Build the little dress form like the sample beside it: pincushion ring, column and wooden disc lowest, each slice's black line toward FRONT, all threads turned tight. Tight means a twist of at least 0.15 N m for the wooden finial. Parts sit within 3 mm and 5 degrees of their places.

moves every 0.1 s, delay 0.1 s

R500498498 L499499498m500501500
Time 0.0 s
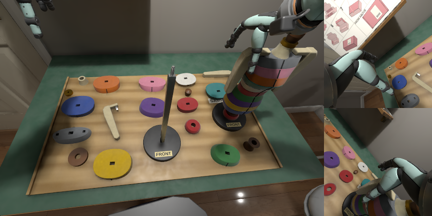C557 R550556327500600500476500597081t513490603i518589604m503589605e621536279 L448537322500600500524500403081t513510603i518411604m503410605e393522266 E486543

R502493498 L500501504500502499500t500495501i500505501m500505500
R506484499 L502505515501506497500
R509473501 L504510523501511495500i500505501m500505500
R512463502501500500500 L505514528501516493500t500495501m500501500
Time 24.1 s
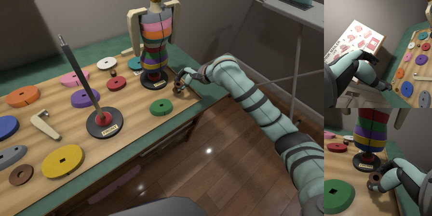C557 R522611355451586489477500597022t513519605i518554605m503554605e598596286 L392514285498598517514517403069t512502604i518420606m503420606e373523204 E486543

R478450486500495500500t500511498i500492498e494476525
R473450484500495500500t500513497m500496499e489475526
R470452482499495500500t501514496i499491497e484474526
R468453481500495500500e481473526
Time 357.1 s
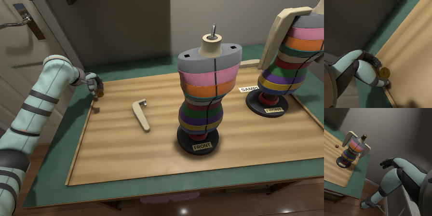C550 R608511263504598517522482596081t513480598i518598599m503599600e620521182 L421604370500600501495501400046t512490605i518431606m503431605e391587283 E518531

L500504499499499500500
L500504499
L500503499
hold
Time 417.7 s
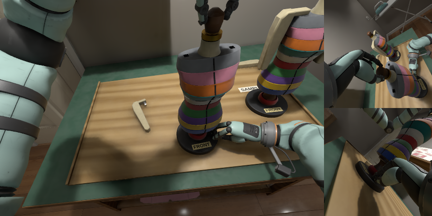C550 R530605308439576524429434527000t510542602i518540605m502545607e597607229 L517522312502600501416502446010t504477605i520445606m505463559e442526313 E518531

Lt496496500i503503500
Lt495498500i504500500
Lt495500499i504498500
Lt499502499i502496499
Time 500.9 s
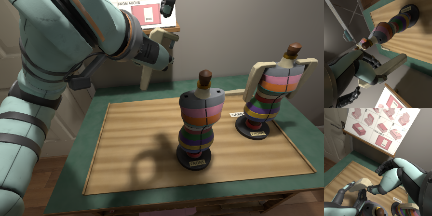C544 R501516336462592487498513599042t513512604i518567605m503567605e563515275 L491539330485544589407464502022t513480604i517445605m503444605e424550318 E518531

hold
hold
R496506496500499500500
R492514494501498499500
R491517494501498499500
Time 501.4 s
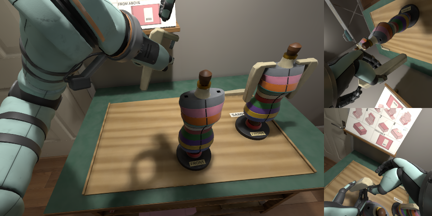C544 R500519335463592487497513599042t513512604i518567605m503567605e563516276 L491539331485544589407464502022t513480604i517445605m503444605e424550318 E518531

R491517494500498500500
R493515495
R496511496
R498505497
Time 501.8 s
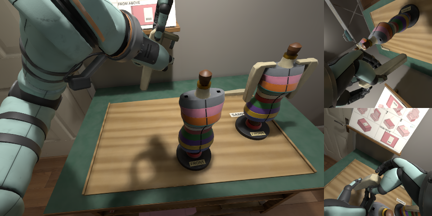C544 R496526334463592486495513599042t513512604i518567605m503567605e565520277 L491539330485544589407464502022t513480604i517445605m503444605e424550318 E518531

hold
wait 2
R501499498t500506500i500495500m500494500
R501500499500501500500t500511500i500489500m500489500
Rt500512500i500488500m500488500
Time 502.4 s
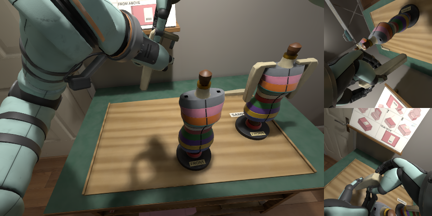C544 R495527334463592486495513599041t513512604i518566605m503567605e565521278 L491539330485544589407464502022t513480604i517445605m503444605e424550318 E518531

Rt500503500i500498500m500499500
Rt501514496i500491497m500495498
Rt500500499i500497500m500498500
Rt501513496i500490497m500494498
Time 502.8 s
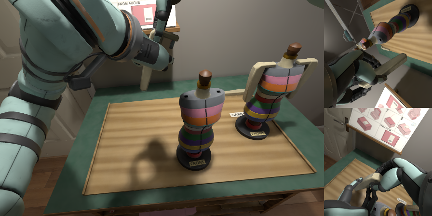C544 R495528334463592486496513599020t513524604i518556605m503557605e565521278 L491539330485544589407464502022t513480604i517445605m503444605e424550318 E518531

Rt503525490i499482494m500491497
Rt504534484i499478490m500489495
Rt504532485i499479491
Rt504530486m501489496
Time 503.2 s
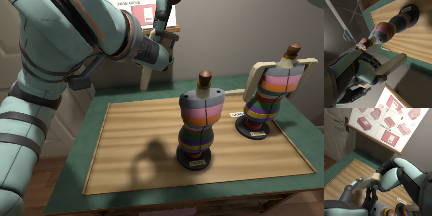C544 R495528334463592487496513599016t513525604i518554605m503554605e565521278 L491539330485544589407464502022t513480604i517445605m503444605e424550318 E518531

Rt504528487i500481492m501490496
Rt503524490i502483494m501492497 Lt501488498i500508498m500504499
Rt503522492i502485495 L501498497t500496499i500503499m500501499
Rt502520493i500486496m500493498 Lt500501500i500499500m500499500
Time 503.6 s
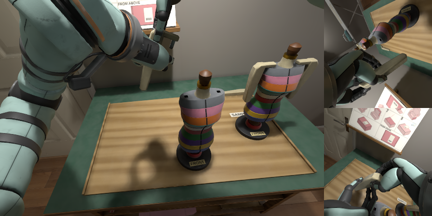C544 R495528334463592486496513599016t513525604i517554605m503554605e565521278 L491539330485544589407464503023t513480604i517445605m503444605e424550318 E518531

Rt502518494i500487496m500494498 Li500499500m500499500
Rt501517494i499488496 Lt500501500i500498500m500498500
Rt501516495i499490496m500495498 L501497498t500502500i500498500m500497500
Rt501514496i499490497 L501497496t500506500i500493500m500493500
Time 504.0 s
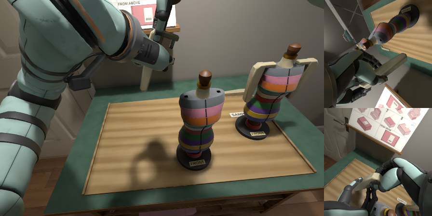C544 R495528334463592486496513599017t513525604i518554605m503554605e565521278 L491539330485544589407464502026t513482604i517443605m503443605e424550318 E518531

Ri499491497 L503493488t500510500i500488500m500489500
Rt502516495i499490497 L504489479t500510500i500487500m500489500
Rt502517494 L505486472t500506500
Rt502518494i500489496 L505484469i500496500
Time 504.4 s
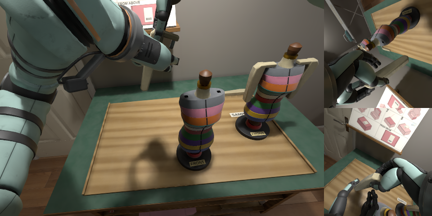C544 R495528334463592486496513599017t513524604i517554605m503554605e565521277 L492537326485544589407464502046t512490604i517432606m503432605e424543317 E518531

Ri500488496m501494498 L505486474
Rt502519494i500487496 L504490482e506483497
Rt502520493 L502495491e505496500
Rt502519493
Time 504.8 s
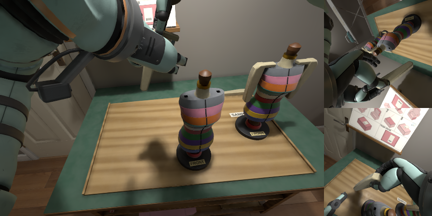C544 R495527334463592487496513599017t513525604i518554605m504554605e565521278 L494531316485543589407464502052t512493604i518428606m503429605e425530315 E518531

Rt502518494
hold
Rt502516495i499489496 L499498498
Rm500494498 L492500498498496499500
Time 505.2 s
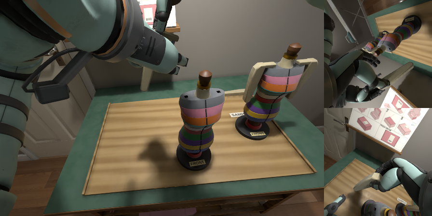C544 R495528334463592486496513599017t513525604i518554605m504554605e565521278 L494531315485544589407464502052t512493604i518428606m503429605e426530315 E518531

Rt502515495 L483502499495492498500
Ri500490497m500495498 L475502499492488496500
L470502500490484493500
Rt501517495 L469502501488482491500e468498484
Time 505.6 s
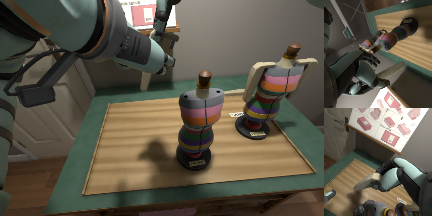C544 R495528334463592486496513599017t513524604i517554605m504554605e565521278 L487533315477550583406467495052t512493604i518428606m503429605e418527312 E518531

L468500502488481491500e469500483
L469498503488480490500e469500481
L471496504488480489500e472500480
L473493505489481488500
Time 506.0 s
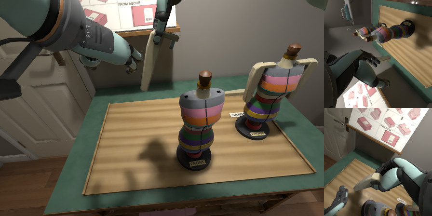C544 R496528334463592487496513599017t513525604i518554605m504554605e565521278 L472534316465568564406478472052t512493604i518428606m503429605e403526304 E518531

Rt502515495 L473491507490481487500
L474490509491481486500
L475488510491481485500
L475486511492482485500
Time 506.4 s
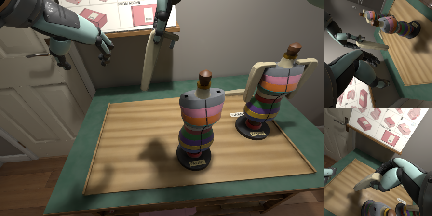C544 R496528334463592487496513599017t513525604i518554605m504554605e566521278 L460532319465584541415490449052t512493604i518428606m503429605e391526294 E518531

L476485512493482484500
L476484512495482484500
L476483513496482483500
L477484513497483483500
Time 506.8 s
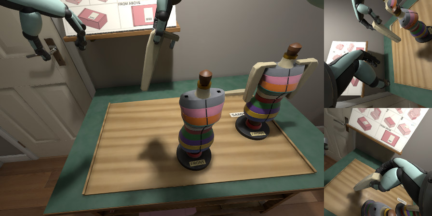C544 R496528334463592486496513599017t513524604i518554605m504554605e566521278 L449526324479595522431502428052t512493604i518428606m503429605e384526283 E518531

L479485512498484484500
L483487510499487486500
L487489507500490489500
L491492505501492491500
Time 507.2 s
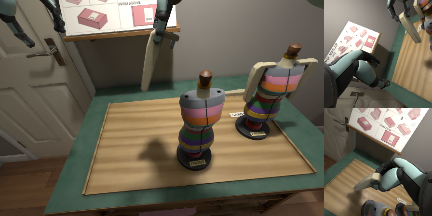C544 R496528334463592487496513599017t513524604i518554605m504554605e566521278 L440521330499599515452513413052t512493604i518428606m503429605e379524273 E518531

L494494504501494493500
L496496501
R501500497 L499497499
R500507493
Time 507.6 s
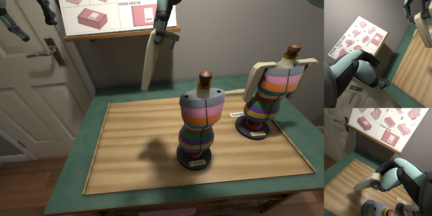C544 R496528334463592486496513599017t513524604i518554605m504554605e566521278 L437519333507598516461517409052t512493604i518428606m503429605e378523268 E518531

R498515488501500499500
R494525484504497494500
R492533481506495488500
R497532480508494484500
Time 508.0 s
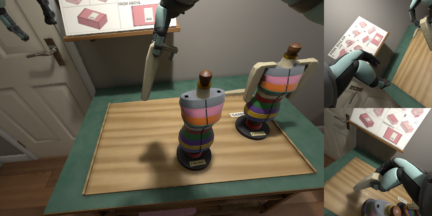C544 R494535330467594489495510599017t513524604i518554605m504554605e569524278 L437518333507598516461517410052t512493604i518428606m503429605e377523268 E518531

R504526481509494482500
R510518484508495484500
R514512489507496487500
R511511493504497492500
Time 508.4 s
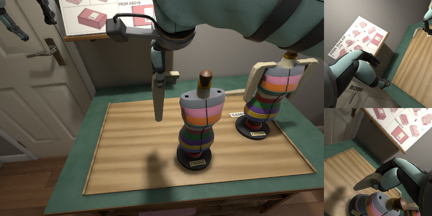C544 R496548323492600499488500599017t513524604i518554605m504554605e572525278 L437519333507598516461518410052t512493604i518428606m503429605e378523268 E518531

R505510496501499497500
R502506498
hold
hold
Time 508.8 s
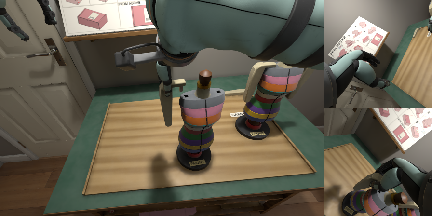C544 R499552322499600503485497599017t513524604i518554605m504554605e573526278 L437519333507598516461517410052t512493604i518428606m503429605e378523268 E518531

hold
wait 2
R500498499
hold
R500498499
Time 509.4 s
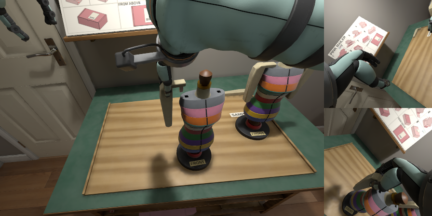C544 R499552322499600503485497599017t513524604i518554605m504554605e573526278 L437519333507598516461517410052t512493604i518428606m503429605e378523268 E518531

hold
hold
R506503500
R510507501500500499500
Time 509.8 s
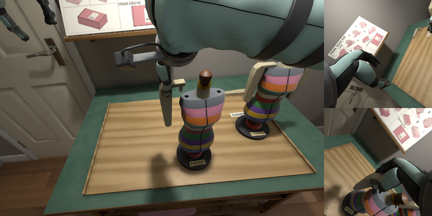C544 R499552322499600503485497599017t513524604i518554605m504554605e573526278 L437519333507598516461518410052t512493604i518428606m503429605e378523268 E518531

R510508500
R508507500e505512502
R504503499500499500500
R501500498
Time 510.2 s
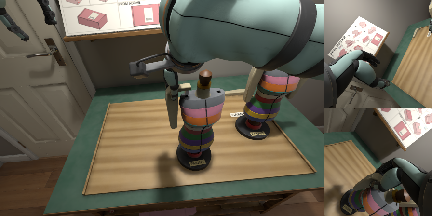C544 R503556323500600503485497599017t513524604i518554605m504554605e576530278 L437519333507598516461517410052t512493604i518428606m503429605e378523268 E518531

hold
hold
R501500499500501500500
R501502499
R501503499
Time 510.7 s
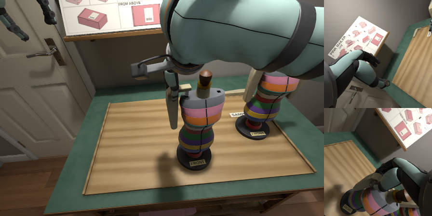C544 R503557323500600503485497599017t513524604i518554605m504554605e577530278 L437518333507598516461518410052t512493604i518428606m503429605e378523268 E518531

R501503499
hold
R501499498
hold
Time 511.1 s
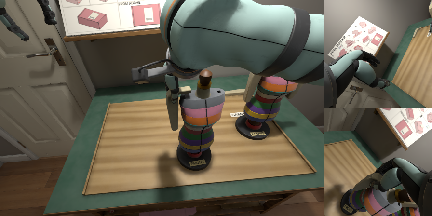C544 R503558323500600502485498599017t513524604i518554605m504554605e577531279 L437519333507598516461517410052t512493604i518428606m503429605e378523268 E518531

hold
hold
R500502499499500500500
R500505499
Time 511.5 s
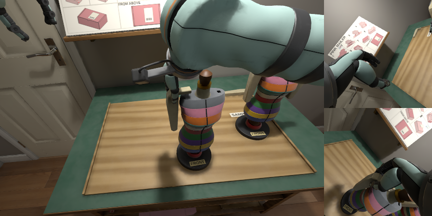C544 R503558323500600502485498599017t513524604i518554605m504554605e577531279 L437518333507598516461518410052t512493604i518428606m503429605e378523268 E518531

R500505498
R501504498
R501502498500499500500
Ri499489496
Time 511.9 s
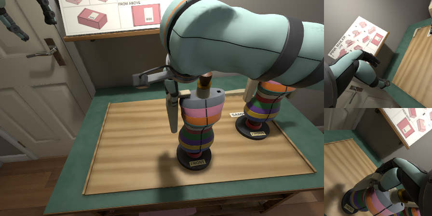C544 R503561323500600502485498599017t513524604i518554605m504554605e577533279 L437519333507598516461517410052t512493604i518428606m503429605e378523268 E518531

hold
hold
Rt501508498i500494498m500497499
Rt500501500i501500500m500500501
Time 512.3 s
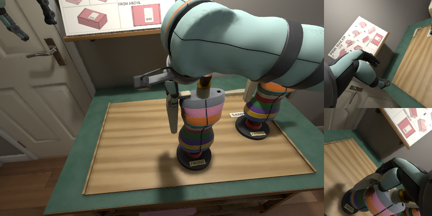C544 R503561322500600501484499599017t513524604i517554605m504554605e577533279 L437518333507598516461518410052t512493604i518428606m503429605e378523268 E518531

Rt500499500i500501500m500501500
Rt500499500i500502500m500502500
Rt500498500i500502500m500502499
Rt500498500i500503500m500503500
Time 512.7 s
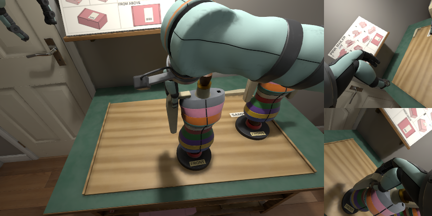C544 R502561322500600501484499599021t513522604i518556605m504556605e577533279 L437518333507598516461518410052t512493604i518428606m503429605e378523268 E518531

Rt500492500i500508500m500508500
Rt500492500i500508500m500508500
hold
hold
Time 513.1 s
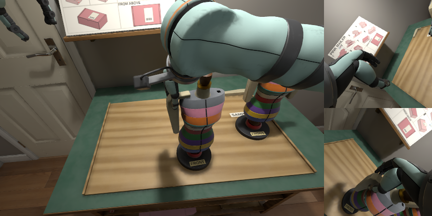C544 R502561322500600501484499599036t513515605i518564605m504564605e577533279 L437518333507598516461517410052t512493604i518428606m503429605e378523268 E518531

hold
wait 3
R501495498
R501487498
R500479499
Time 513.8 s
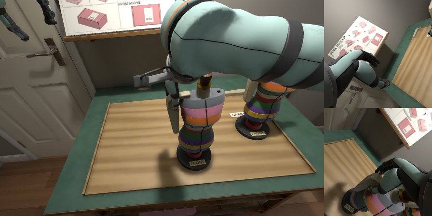C544 R502561322500600501484499599039t513514604i518565605m504565605e577533279 L437518333507598516461517410052t512493604i518428606m503429605e378523268 E518531

R500472499
R501469498
R501471498
R501477499
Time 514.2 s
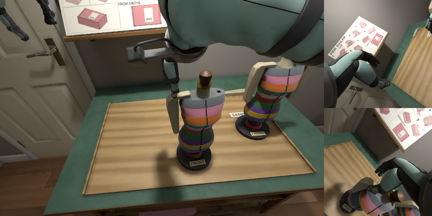C544 R502550322500600501484499599039t513514604i518565605m504565605e576526277 L437518333507598516461518410052t512493604i518428606m503429605e378523268 E518531

R501483499
R501489499
hold
hold
